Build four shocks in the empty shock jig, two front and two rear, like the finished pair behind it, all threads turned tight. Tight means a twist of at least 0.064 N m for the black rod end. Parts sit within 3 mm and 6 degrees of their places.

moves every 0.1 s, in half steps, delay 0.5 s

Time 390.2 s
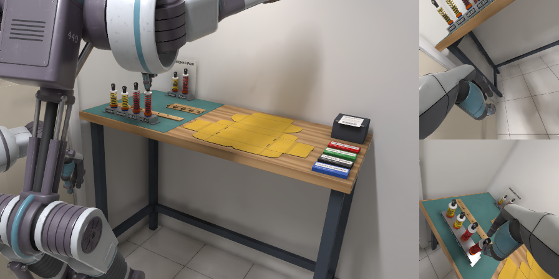C521 R447580599502600499497501600011t522536653i523580655m508555593e552483549 L391659533500600500481500402020t522462653i530422654m506422654e308594423

R499500503499452503500
R500496504499458503500e503508501
R501502502498460501500e529566501
R502504499498458501500e539598501
R502500499498452501500e532606504
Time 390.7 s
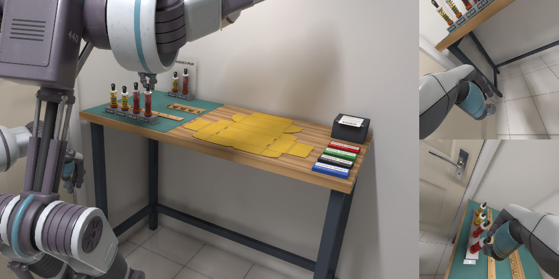C521 R447579599501600500430501572011t522536653i523580655m508555593e559476539 L391659533500600500481500402020t522462653i530422654m506422654e308594423

R500498500498448501500
R497502499498446501500
R496500500500438500500
R498502501500424500500e468554543
R500502500498420501500
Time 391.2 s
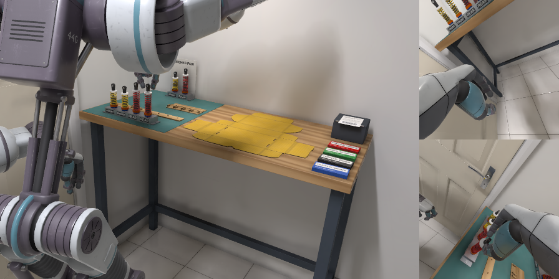C521 R447579599501600500408501538011t522536653i523580655m508555593e561481539 L391659533500600500481500402020t522462653i530422654m506422654e308594423

R498502501498448501500
R498502501499480498500
hold
hold
hold
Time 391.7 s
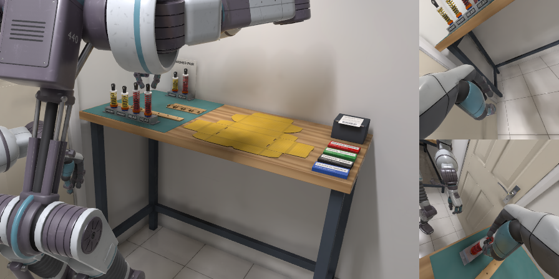C521 R447579599500600501401500484011t522536653i523580655m508555593e561501545 L391659533500600500481500402020t522462653i530422654m506422654e308595423

hold
hold
R500500500500496500500t500499500
R500498500500470500500t500503500i501496500e480502519
R497498499500446500500t500504500i501495500
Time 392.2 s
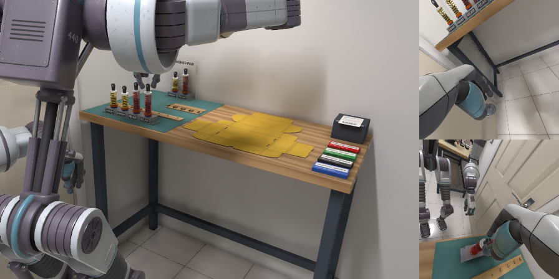C521 R446579599500600500408500461011t522536653i523580655m508555593e557504549 L391659533500600500481500402020t522462653i530422654m506422654e308594423

R494500502499458498500
R496502502497482499500t500503500i500495500
Rt500503500i500495500
R504500498500506500500i500495500
R502500499502542499500t499503500e530484473
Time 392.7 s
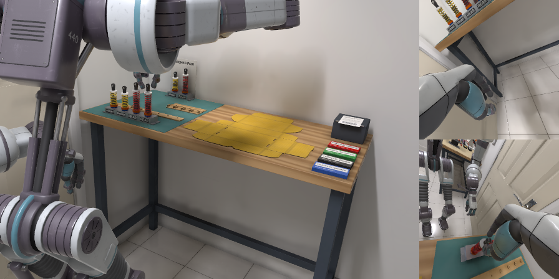C521 R447579599500600500411500454010t522536653i523579655m508555593e556504551 L391659533500600500481500402020t522462653i530422654m506422654e308594423

R501502502502580499500t499503500e554470447
R500498500500594500500t500503500
R502498499501590502500t501505499i501493498m500500499e543450448
R500500500503578503500t502512496i502485495m500499496
R500498500503564503500t503514495i503483494
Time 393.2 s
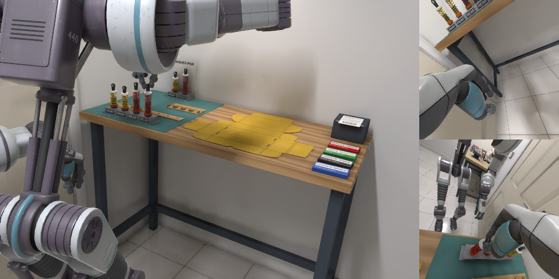C521 R446579599500600500421500439001t522542653i524571655m508555593e552506554 L391659533500600500481500402020t522462653i530422654m506422654e308594423

R500498500501554502500t502512496i502487495m500500496e507438475
R500498500501550502500m500500496
R500498500503550501500t501511497i502488496m500500496e495444487
R500504496502550499500m500500496e503490492
R501498497502548499500m500500496e518528491
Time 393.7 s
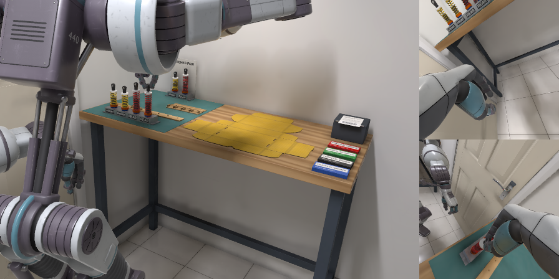C521 R446579600501600500400501508000t521544653i524569655m508554592e562495542 L391659533500600500481500402020t522462653i530422654m506422654e308595423

R501498502502548499500e521556493 Le500500500
R501506502500554500500t502509497i502491497m500500496e522586500
R502496504502568499500t501508498i501493498e513582505
R502500499502578499500t502507498m500501497
R500498500502588499500t501506498i500494498
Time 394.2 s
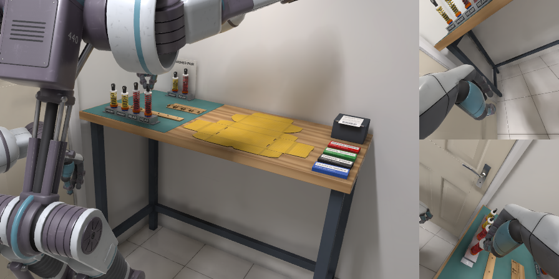C521 R446579599500600499415501553000t521544653i525568655m508554585e563483538 L391660533500600500481500402020t522462653i530422654m506422654e308595423

R498498501502594499500t501505499i501495499m500501499e445516561
R500498500501598497500t501504499i501496499
R499500498501598497500m500500501e412496582
R499500498502578495500t501502499i500498499e419484570
R499498498500548496500t500501500i499500500m500499500
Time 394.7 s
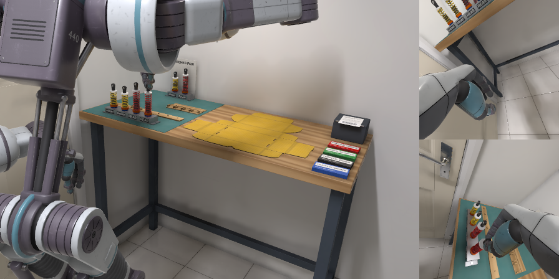C521 R447579599500600499455501590000t521544653i525568655m508554580e566500539 L391659533500600500481500402020t522462653i530422654m506422654e308594423

R502498499500522496500t500500499i499501500m500500499
Rt500499500i500501500
R502498499499502498500i500501500
Rt501498500i500502500
Rt501495500i499506499m500500502
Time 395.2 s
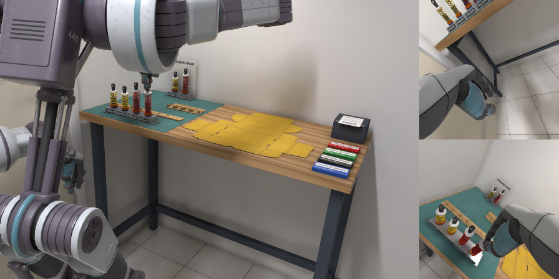C521 R447580600499600500535500594000t521543653i525568655m508555580e550502556 L391659533500600500481500402020t522462653i530422654m506422654e308594423

Rt501493500i499510499m500499506
Rm500499505
Rt500498500m500499509
R500500500500484500500t500501500e515492489
R498502501498446501500m500500506
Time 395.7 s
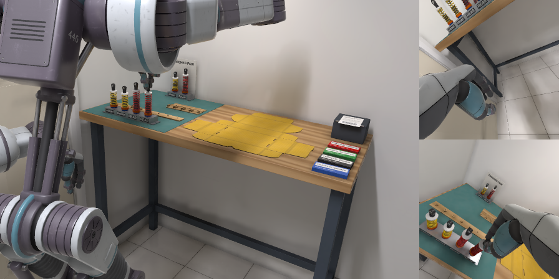C521 R447579599500600500545500589001t521541653i524570655m508555579e546502558 L391659533500600500481500402020t522462653i530422654m506422654e308594423

R499500498498412501500e576488432
R502498499500398500500m500501503
R502498499501400502500e572490423
R500502500499410503500
R499498503499418503500e537482454
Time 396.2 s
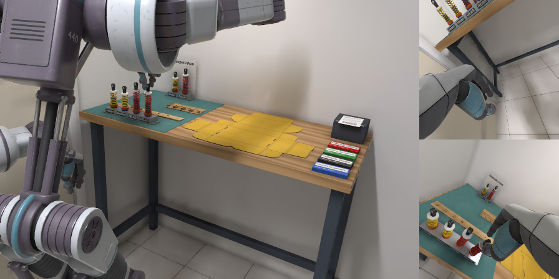C521 R447579600500600500541500591011t522535653i523580654m509554589e547501558 L391659533500600500481500402020t522462653i530422654m506422654e308594423

R498504501497428503500e521476472
R500500500497438503500e509460481
R501494502500442504500
R501500502499444503500
R500506500498444501500
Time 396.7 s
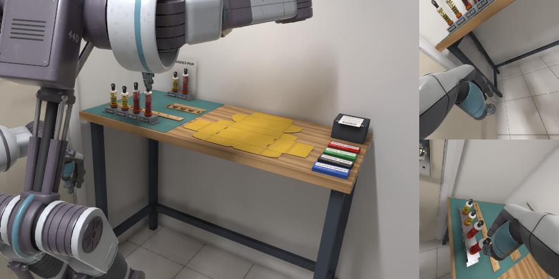C521 R447579599502600500461501592011t522536653i523580654m509555593e564498541 L391659533500600500481500402020t522462653i530422654m506422654e308594423

R497498503499444503500e507552506
R496498502499444503500e505582511
R501502497498442501500
R500498500498434501500
R497502499497426499500
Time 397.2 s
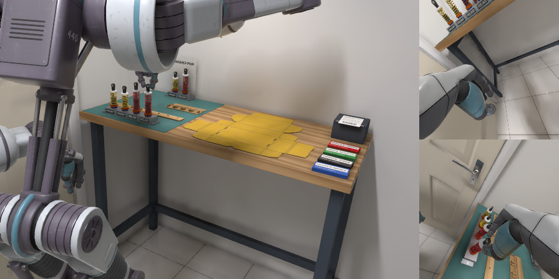C521 R447579599501600500417501555011t522536653i523580654m509555593e566491537 L391659533500600500481500402020t522462653i530422654m506422654e308594423

R497502499497416499500e451538555
R498500501497404499500i500502500
R498500501497398499500t500502500i500498500e427520569
R499502498497398497500i500498500
R500500500498398496500t500508498i500493498m500500497e413500568
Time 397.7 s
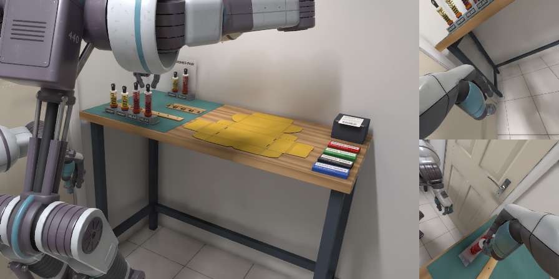C521 R447579599500600501400500504011t522536653i523580654m509555593e565506541 L391659533500600500481500402020t522462653i530422654m506422654e308595423

R499502498498396496500t500502500i500500501m500499500
R500498500498422496500t499503501i500498501m500500501e433492547
R500502500498464496500m500500502
R503500501500520496500t500503500i501495500
R502500499501572497500t500505500i501494500e552500463
